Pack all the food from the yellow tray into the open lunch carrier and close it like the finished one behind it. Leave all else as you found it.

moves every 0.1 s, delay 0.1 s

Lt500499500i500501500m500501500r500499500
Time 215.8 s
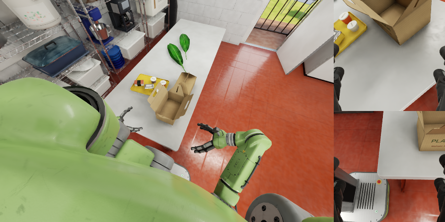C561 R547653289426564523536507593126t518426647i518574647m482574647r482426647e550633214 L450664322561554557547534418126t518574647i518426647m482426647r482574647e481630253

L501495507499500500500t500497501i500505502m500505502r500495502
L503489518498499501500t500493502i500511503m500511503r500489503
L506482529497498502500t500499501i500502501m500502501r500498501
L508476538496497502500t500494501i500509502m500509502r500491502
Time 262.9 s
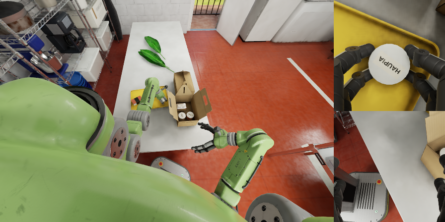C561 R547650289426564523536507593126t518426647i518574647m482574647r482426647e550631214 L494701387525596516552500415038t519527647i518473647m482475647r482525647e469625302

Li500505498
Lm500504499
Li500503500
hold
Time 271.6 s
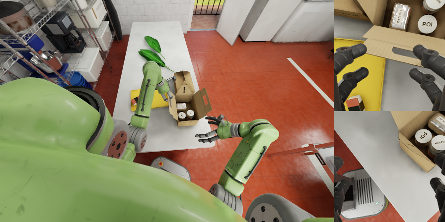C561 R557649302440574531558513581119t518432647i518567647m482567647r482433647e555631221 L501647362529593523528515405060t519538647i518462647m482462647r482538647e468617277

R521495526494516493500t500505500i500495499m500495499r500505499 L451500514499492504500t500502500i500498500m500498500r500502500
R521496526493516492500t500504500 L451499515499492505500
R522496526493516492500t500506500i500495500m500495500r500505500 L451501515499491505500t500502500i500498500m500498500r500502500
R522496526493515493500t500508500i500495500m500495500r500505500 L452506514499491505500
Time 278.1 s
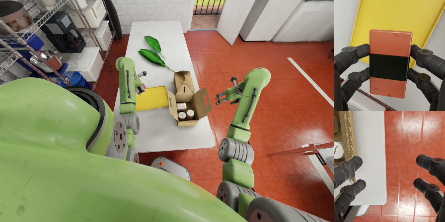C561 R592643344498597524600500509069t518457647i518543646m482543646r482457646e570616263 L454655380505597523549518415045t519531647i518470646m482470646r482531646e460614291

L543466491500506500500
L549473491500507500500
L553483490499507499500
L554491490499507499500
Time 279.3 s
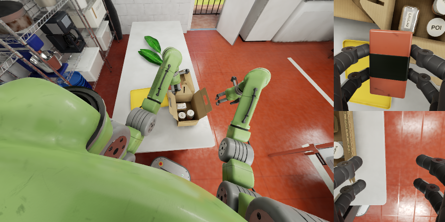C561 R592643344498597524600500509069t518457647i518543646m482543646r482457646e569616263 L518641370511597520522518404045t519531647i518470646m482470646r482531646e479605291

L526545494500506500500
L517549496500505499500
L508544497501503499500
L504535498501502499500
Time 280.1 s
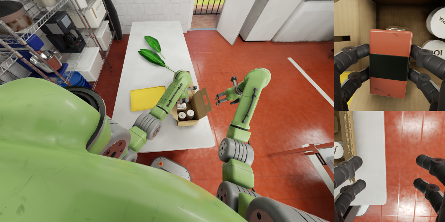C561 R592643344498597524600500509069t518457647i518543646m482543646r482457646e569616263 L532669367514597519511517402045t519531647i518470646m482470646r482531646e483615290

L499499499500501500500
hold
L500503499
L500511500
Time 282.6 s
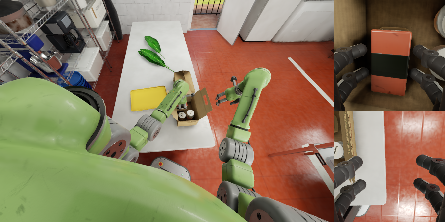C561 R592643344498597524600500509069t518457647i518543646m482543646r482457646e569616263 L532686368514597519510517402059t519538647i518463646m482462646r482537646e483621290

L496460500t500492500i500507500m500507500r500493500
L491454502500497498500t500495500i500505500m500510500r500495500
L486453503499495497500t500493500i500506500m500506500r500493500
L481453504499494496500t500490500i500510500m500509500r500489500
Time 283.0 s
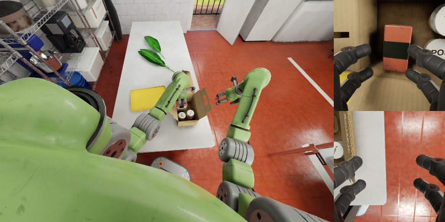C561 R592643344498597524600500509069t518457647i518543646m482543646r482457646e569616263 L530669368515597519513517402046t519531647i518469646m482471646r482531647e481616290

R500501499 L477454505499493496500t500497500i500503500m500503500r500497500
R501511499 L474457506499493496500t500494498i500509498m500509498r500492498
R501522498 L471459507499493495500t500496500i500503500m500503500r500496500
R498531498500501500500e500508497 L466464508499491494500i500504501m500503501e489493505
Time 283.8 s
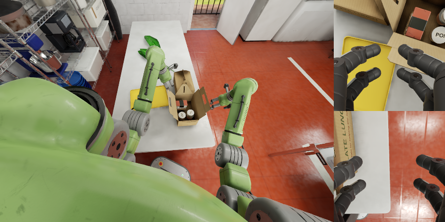C561 R588656343497597524600501509069t518457647i518543646m482543646r482457646e566621259 L505639375525594522537512408022t519519647i518481647m482481646r482519647e471607290

R457501495 L450502511500489493500t500499500i500501500m500501500r500499500
R458505495r500500501 L452509511500489493500t500498500i500504499m500504499r500496499
R461510496 L454513511499490493500t500503502i500498502m500498502r500503502
R467517496 L456517511499491494500
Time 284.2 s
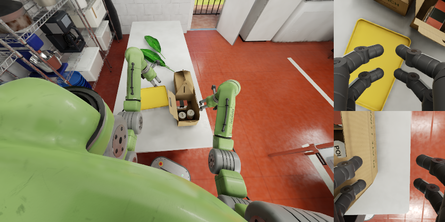C561 R568658342498597524600500508069t518457647i518543646m482543646r482457647e560623255 L483640381533591527555505417014t519515646i518485645m482485645r482514645e465609291

R473521497 L458520511500492496500i500498501
R481520498r500499500 L465520508501494497500
R487514498 L474516506501495498500
R494498498 L486509502
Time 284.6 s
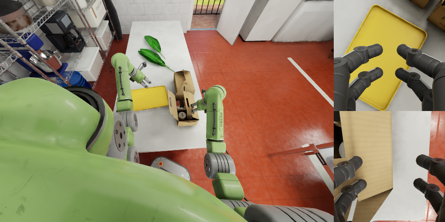C561 R558665341498597524600500508069t518457647i518543646m482543646r482458647e556626251 L467648385536589529563500422018t519517647i518483647m482484647r482517647e458612293

R502481498
R506467499
R507460499r500497499 L501499498500500500500
R501458499r500498499
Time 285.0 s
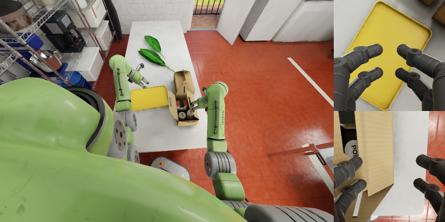C561 R558657341498597524600500508069t518457647i518543646m482543646r482457647e555624252 L464650386536588530565500424018t519517647i518483647m482483647r482517647e457613293

R492462498r500499500
R473476497r500501500
R457492495
R448499494
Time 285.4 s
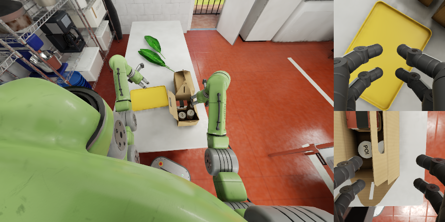C561 R550644340498597524600500508069t518457647i518543646m482543646r482456646e554616255 L463650386536588530565500424018t519517647i518483647m482483647r482517647e457612293

R451500495
R470500496
Re495511508
R501500499
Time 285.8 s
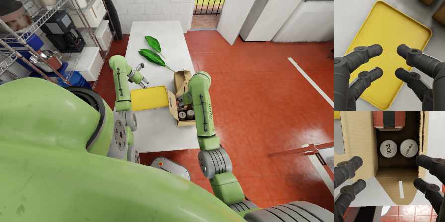C561 R535644339498597524600499508069t518457647i518543646m482543646r482457646e548615254 L464650386536588530565500424018t519517647i518483647m482483647r482517647e457612293

hold
hold
R500499498
hold
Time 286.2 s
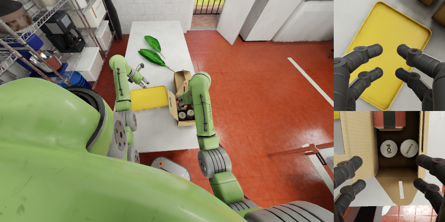C561 R534645339498597524600500508069t518457647i518543646m482543646r482457646e548616254 L464650386536588530565500424018t519517647i518483647m482483647r482517647e457612293

R500498498
hold
R501499498
hold
hold
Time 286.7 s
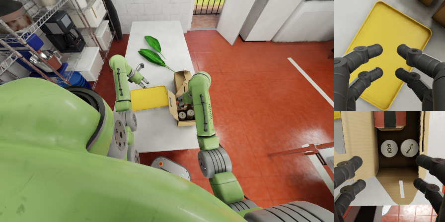C561 R534644338498597524600500508069t518457647i518543646m482543646r482457646e548616254 L464650386536588530565500424018t519517647i518483647m482483647r482517647e457612293

R479500497
R457500495 L500499498
R446500494
R447500494
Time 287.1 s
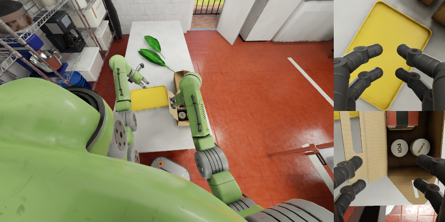C561 R522645337498597524600500508069t518457647i518543646m482543646r482457646e544615254 L463650386536588530565500424018t519517647i518483647m482483647r482517647e457612293

R448500494
R449500495
R450503495e477497508 Le500499501
R453508495
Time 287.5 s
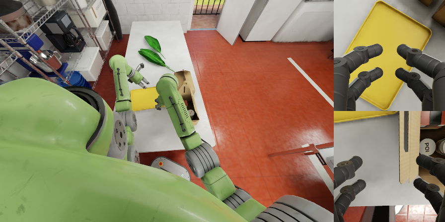C561 R503645336498597524600500508069t518457647i518543646m482543646r482457646e536612256 L464650386536588530565500424018t519517647i518483647m482483647r482517647e457613293

R470521496
R491531497
R517525499
R536510501 L504499499
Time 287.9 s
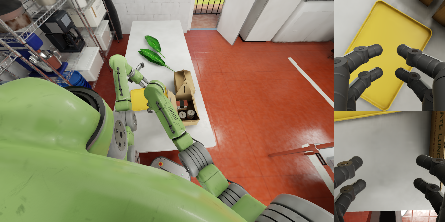C561 R491654334499597524600499508070t518457647i518543646m482543646r482457646e531614257 L464650386536588530565500424018t519517647i518483647m482483647r482517647e458612293

R544501502 L514499503499498499500
R545500502 L525499507498496497500
R544505502 L536499511496495496500
R541510502 L544500514495493495500
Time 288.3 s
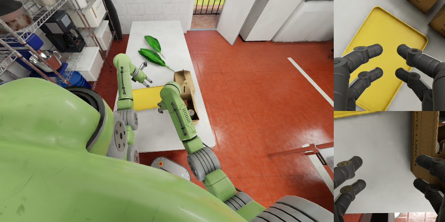C561 R508656336497597524600500508070t518457647i518543646m482543646r482457646e538618254 L471650388537588529568496426018t519517647i518483647m482483647r482517647e459611295

R536517502 L548500516496492495500
R530521501 L549500515496493494500
R522520500 L548499515496493494500
R516515500 L548500515495492495500
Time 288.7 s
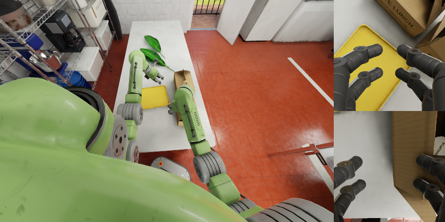C561 R522663337498597524600500508070t518457647i518543646m482542646r482457646e544622251 L491650395541587527574485435018t519517647i518483647m482483647r482517647e464609301

R507499499m500501501 L548500515496492495500
R500482499 L548500515496493494500
R495468498m500503501 L548500515496493494500
R494460498 L547499515496493494500
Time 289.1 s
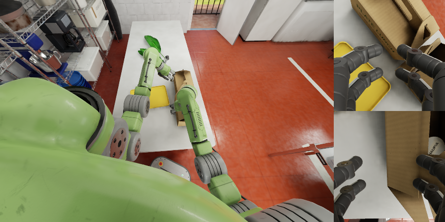C561 R524661337498597524600500508070t518457647i518543646m482542647r482457646e545622250 L512651403545586525579475445018t519517647i518483647m482483647r482517647e471605309

R497458499m500501500 L540499512497493495500
R502461499m500500499 L531499509498495497500
R514474499 L517499504499497498500
R525487500
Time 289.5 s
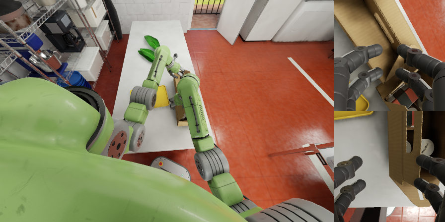C561 R524644337498597525600500508070t518457647i518543646m482543647r482457646e544614253 L527651408548584524582467453018t519517647i518483647m482483647r482517647e478601317

R531495501 L500499498
R531496501
R527497501
R521498500
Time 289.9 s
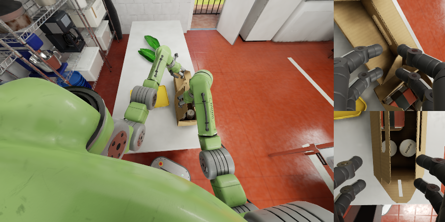C561 R536642339498597524600500508070t518457647i518543646m482543646r482457646e548613253 L527651408548584525582467453018t519517647i518483647m482483647r482517647e478600317

R512499500
hold
hold
hold
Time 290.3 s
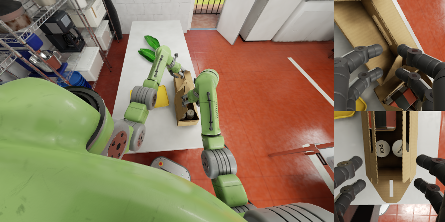C561 R540642339498597524600500509070t518457647i518543646m482543646r482457646e550612253 L527651408548584525582467453018t519517647i518483647m482483647r482517647e478601317

R500510497i500499500m500499500r500501500
R500521497t500507499i500490499m500490499r500510499
R501525497t500502500i500498500m500498500r500502500
R501522498500500499500t500506500i500494500m500494500r500506500
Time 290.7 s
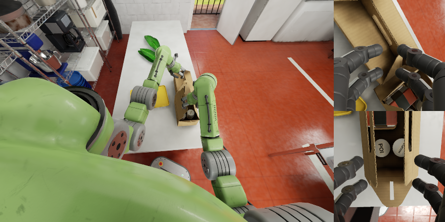C561 R540646338498597524600500508065t518459646i518541646m482541646r482460646e550615252 L527651408548584525582467453018t519517647i518483647m482483647r482517647e478601317

R501519498t500510501i500495501m500495501r500505501
R501516499t500505500
R501509499t500505500i500495500m500495500r500505500
Rt500503500i500495500m500495500r500505500
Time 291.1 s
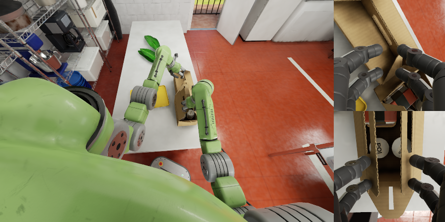C561 R541656338499597524600499508049t518468647i518533647m482534647r482466647e550618250 L527651408548584525582467453018t519517647i518483647m482483647r482517647e478600317

Rt500507498i500491498m500491498r500509498
Rt500506498i500491498m500491498r500509498
Rt500506499i500492498m500491498r500508498
Rt500505500r500506499
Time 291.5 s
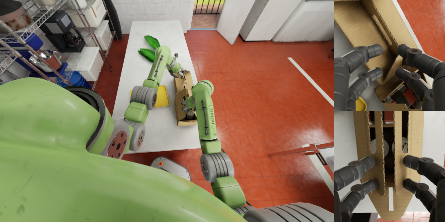C561 R541656338499597524600499508033t518475645i518524645m482526645r482475645e550619250 L527651408548584525582467453018t519517647i518483647m482483647r482517647e478601317

Rt500504500i500496500m500495500r500505500
Rt500504500i500496500m500495500r500505500
Rt500503500i500496500r500505500
Rt500504500i500496500m500495499r500505499
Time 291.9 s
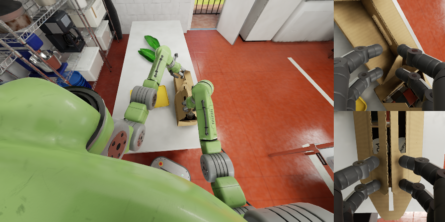C561 R541656338499597524600499508024t518480645i518520645m482521645r482479645e550619250 L527651408548584525582467453018t519517647i518483647m482483647r482517647e478601317

Rt500504500i500496500m500495499r500505499
Ri500496499r500504499
Rt500503500i500496500m500496500r500504500
hold
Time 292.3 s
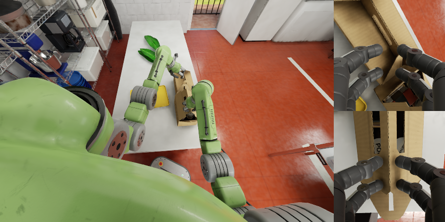C561 R541656338499597524600499508014t518485645i518515644m482517645r482483645e550619250 L527651408548584525582467453018t519517647i518483647m482483647r482517647e478600317

Ri500499500m500496499r500504499
hold
hold
hold
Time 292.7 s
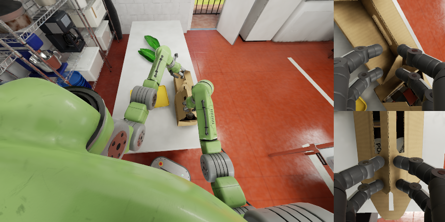C561 R541656338499597524600499508010t518486645i518513644m482516645r482483645e550619250 L527651408548584525582467453018t519517647i518483647m482483647r482517647e478601317

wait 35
R501501498
R501506498
R501511498
R500515498
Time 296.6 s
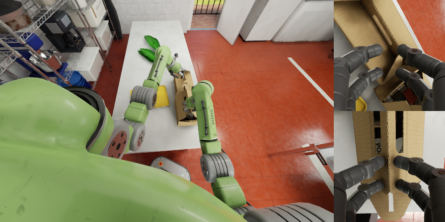C561 R541657339499597524600499508010t518486645i518513644m482515644r482484645e550619250 L527651408548584525582467453018t519517647i518483647m482483647r482517647e478601317

R501517498
R501518499
R501519499
R500518499t500501499i500498499
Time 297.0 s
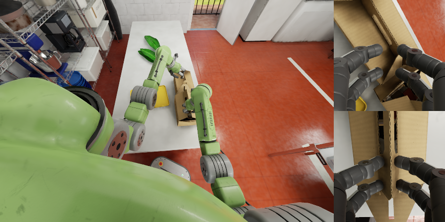C561 R541662339499597524600499508012t518486645i518514644m482516644r482484644e550621250 L528651408548584525582467453018t519517647i518483647m482483647r482517647e479601317

R500516498t500502499i500496499m500495499r500505499
R500512498t500503499i500494498m500494499r500506499
R500509498t500505499i500492498m500492498r500508498
R500506498t500506498i500491497m500491497r500508498
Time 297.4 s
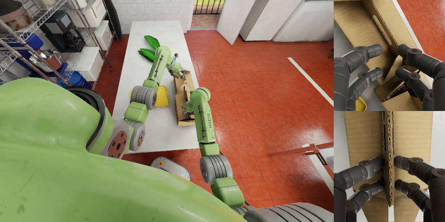C561 R541667339499597524600499508009t518487644i518513644m482514644r482486644e550623249 L527651408548584525582467453018t519517647i518483647m482483647r482517647e478600317

R500505498t500507498i500491497m500491497r500509497
R500505498i500491497m500491497r500509497
R500505498t500507497i500491496m500490496r500510496
R500506498t500508497i500490496m500490496r500510496
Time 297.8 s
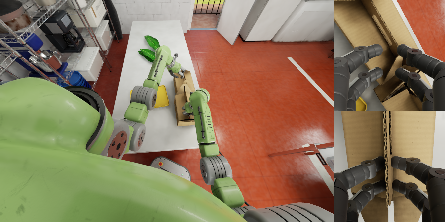C561 R541670338499597524600499508002t518490644i518508643m482510643r482490644e550624248 L527651408548584525582467453018t519517647i518483647m482483647r482517647e478600317

R501507498t500509496i500490496m500490496r500511496
R501508498i500490495m500489495r500511495
R501508498t500509496i500489495m500488495r500511495
R501509498t500509495i500488494m500488494r500512494
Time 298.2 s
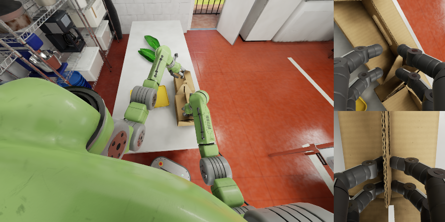C561 R541673338499597524600499509000t518492644i518507642m482507643r482492643e550625247 L527651408548584525582467453018t519517647i518483647m482483647r482517647e478601317

R501509498t500510495i500488494m500488494r500513494
Rt500511494i500487493m500487493r500513493
Ri500486493m500485493r500514493
Rt500512494i500484492m500484492r500515492
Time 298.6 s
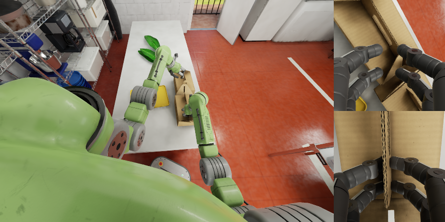C561 R541675338499597524600499508000t518492643i518506642m482507642r482493642e550625247 L527651408548584525582467453018t519517647i518483647m482483647r482517647e478601317

Rt500513493m500483491r500516491
R501501498500500501500i500483491m500482491r500517491
R502501498500500506500t500514492i500482490m500481490r500518490
R503501498500500510500t500515492i500481490m500480489r500519490
R502500498500500508500t500516491i500480489m500479488r500520489
Ri500479488r500521488
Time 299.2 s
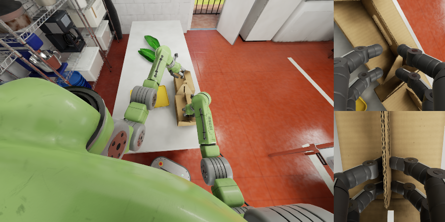C561 R541675339491597524599507508000t518493643i518506642m482507642r482493642e552625247 L527651408548584525582467453018t519517647i518483647m482483647r482517647e479601317

Rt500517490i500478487m500478487r500522487
Rt500518489i500477486m500477486r500523486
Rt500519488i500476485m500476485r500524485 L500500499
Ri500475484m500475484r500525484 L501506498
L502513498
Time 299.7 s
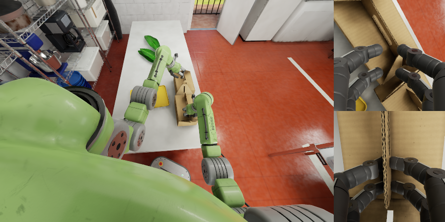C561 R541675339489597524599510509000t518493643i518506642m482506642r482494642e552625247 L527651408548584525582467453018t519517647i518483647m482483647r482517647e478601317

L502516498
L502516498
L502516498
L502515496
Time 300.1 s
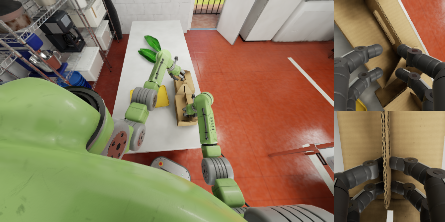C561 R541675339489597524599510509000t518493643i518506642m482506642r482494642e552625247 L528657408548584525582467453018t519517647i518483647m482483647r482517647e479603317

L502507488
L502500479
L502497474
L502497473
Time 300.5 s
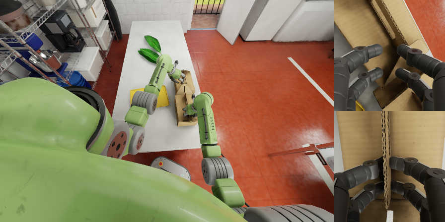C561 R541675338489597523599510509000t518493643i518506642m482506642r482494642e552625247 L529662405548584525582467453018t519517647i518483647m482483647r482517647e478606313

L502500471
L503504469
L504509467
L504509469
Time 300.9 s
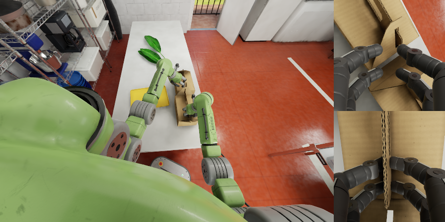C561 R541675339489597524599510509000t518493643i518506642m482506642r482494642e552625247 L530660394549583526582467453018t519517647i518483647m482483647r482517647e477610302

L503506475
L501505482
L501504488
L501502492
